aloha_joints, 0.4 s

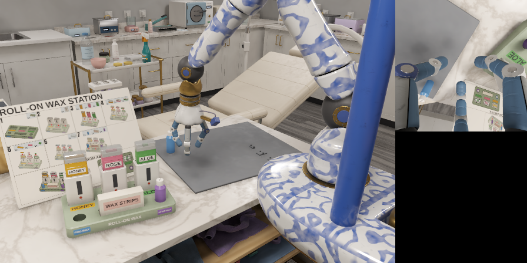R joints -25 28 0 115 -9 33 -47, 462 167 139, 11 -4 -99, 17 98 -2, 49, tips 0 -32 146, 28 16 146, -28 16 146. Torso joints 584. Base. Camera -363 748 622, 74 -55 -39, -59 -80 1
[-0.442, 0.489, -0.001, 2.002, -0.156, 0.578, -0.829, 0.34, 0.000, -0.032, 0.146, 0.028, 0.016, 0.146, -0.028, 0.016, 0.146, 0.584, 0.000, 0.000, 0.000]

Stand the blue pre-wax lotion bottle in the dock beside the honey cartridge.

[-0.297, 0.660, -0.003, 1.673, -0.103, 0.709, -1.037, 0.34, 0.000, -0.032, 0.146, 0.028, 0.016, 0.146, -0.028, 0.016, 0.146, 0.584, 0.000, 0.000, 0.000]
